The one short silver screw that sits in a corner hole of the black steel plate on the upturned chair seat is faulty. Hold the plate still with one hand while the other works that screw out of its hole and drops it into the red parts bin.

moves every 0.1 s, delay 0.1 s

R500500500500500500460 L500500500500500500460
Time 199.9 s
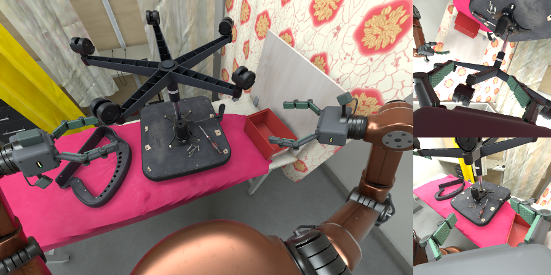C556 R561606338425545549548487587138e643654282 L432597321571532563431511572138e366653244

R495505501500500500460 L501506502500500502460
R487513504499501500460 L503516505500500505460
R476525509498502499460 L505530509500499510460
R467536513497503499460 L507542513500499514460
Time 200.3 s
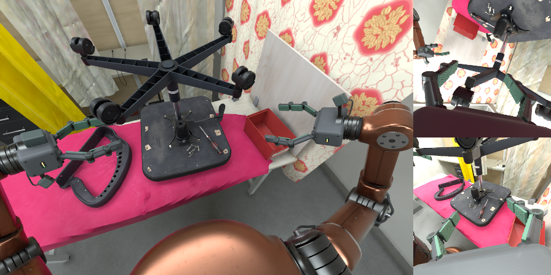C556 R558610339426546549549487586117e642655282 L433601322569535563431508572115e366654243

R459543516497503499460 L509551515500499517460
R455548517497503500460 L510557517499499519460e501507496
R453550518497504499460 L512560518499499520460e502505499
R453551517496504499460 L513560518499499522460e502503502
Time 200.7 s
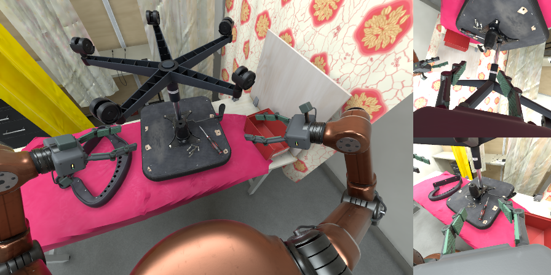C556 R544625345428549550552490585080e640659283 L436619328560548564430493571079e367656241

R452550516495505499460 L514559518499499522460e502499505
R451550515494505498460e484505523 L515558517499498523460e502497509
R451550515492506496460e480499534 L516557517498498522460e504496515
R451551514490507493460e473494545 L518557517497498522500
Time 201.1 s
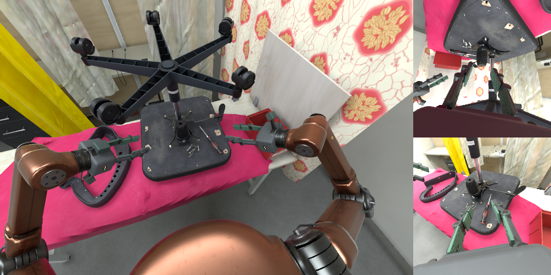C555 R528642350432554550557495582044e635660290 L441639334544563564432477570042e367655244

R454548513487506490460e467488554 L519554518495497521500
R459544512486505486465e460485558 L521551517492496520500
R466539512485502483500 L522546515489494517500
R472535512485501482500 L522540514487493514500
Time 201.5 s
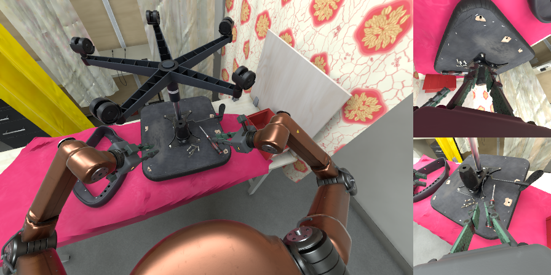C556 R514657354444570545561499579008e623656308 L448656340526576560436467569020e372653255

R477530511486499483500 L520533511487493512500
R481525509487499485500 L517527510488493510500
R485520507490499487500 L514522507490494508500
R489515505492499490500 L511517505492496506500
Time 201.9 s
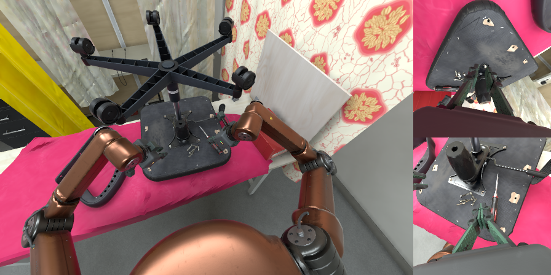C556 R507667358457585532560500580000e610652321 L454667343512586550435469569020e381650268

R493510503495500493500 L507511503
R496505501 L504505502497499502500
R499501500499500499500
hold
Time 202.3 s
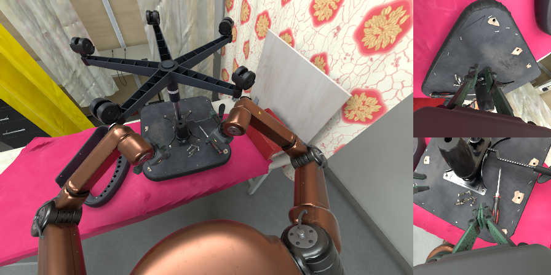C556 R505669359463588528560500580000e605651324 L456670344508588546434470569020e384649272

R500499500
hold
R499500500
R496501502 L499500502500503500500
R493502505 L498501505498508500500
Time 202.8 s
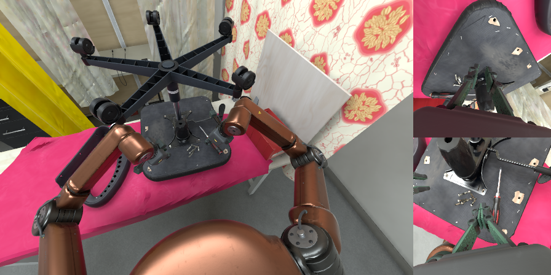C556 R504669359462588528560500580000e605651324 L456670344508589546435470569020e384649272

R489502508 L496503509497513501500
R487502510 L496504512495517501500
R485503512 L496504514495519501500
R483504513 L496504515495521501500
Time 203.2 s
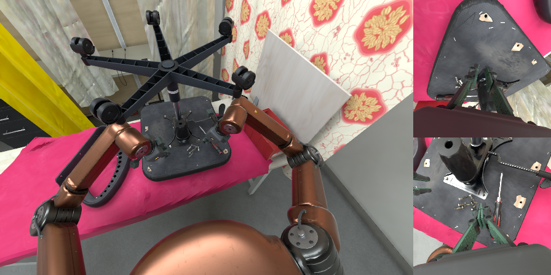C556 R501670362462588528560500580000e601651326 L455671348514591540448473581020e383647273

R481505514 L495505515495521501500
R481505513 L495505515494522501500e506497508
R482506513 L495505515494522501500
R484505512 L496504515494521502500
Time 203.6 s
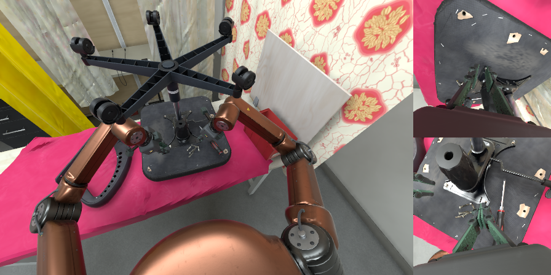C556 R495672367462588528560500580000e595652329 L453673353522593529470478593020e385646275

R487507510 L497505515494520503500
R490509507 L500505514494517504500
R492510505 L505504513493512506500
R494510504 L509504512493506508500
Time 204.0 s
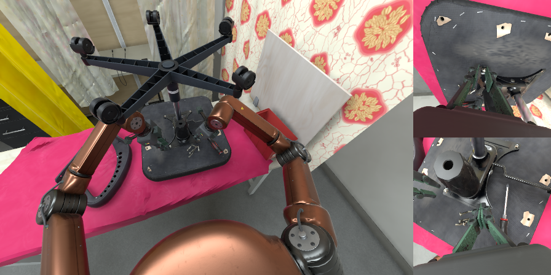C556 R491675370462588528560500580000e592653330 L453674358523596517490485598020e390642281

R495508503 L510502509494502509500
R497506502 L509502507495501507500
R498504501 L505500503497500505500
hold
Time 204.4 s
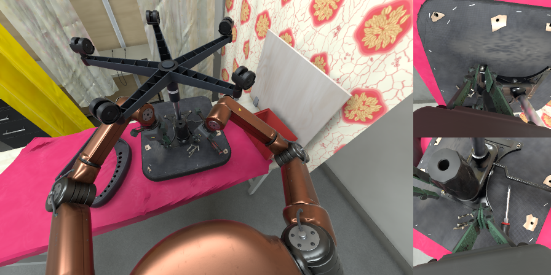C556 R489677371462588528560500580000e591654330 L456675361515598510494491599020e397637287

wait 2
L500500500
R500500500
R500502500
R500504500
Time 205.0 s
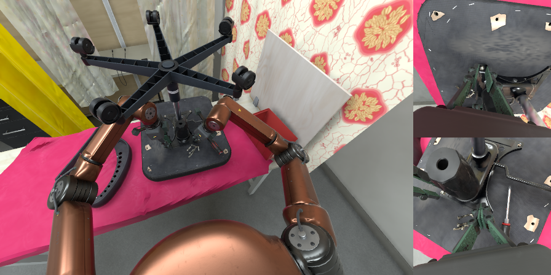C556 R489677371462588528560500580000e591654329 L456675361514599510493491599020e398637288

R500506499
R500506499
R500507499
hold
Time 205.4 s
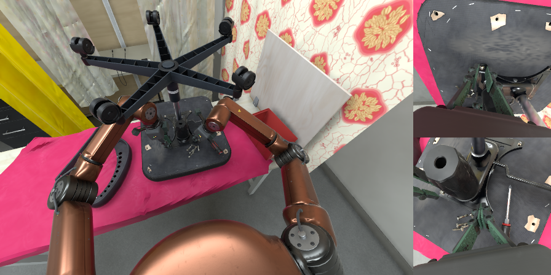C555 R489678371462588528560500580000e591655329 L456675361514599510493491599020e397637288

hold
L500500500
R500507500
hold
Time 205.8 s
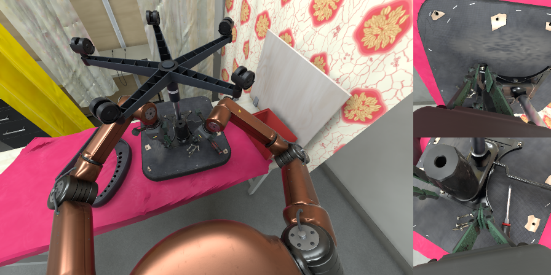C555 R489678371462588528560500580000e591655329 L456675361514599510493491599020e397637288

hold
hold
hold
L501501501500500502500
R500506500 L501502501499500507500
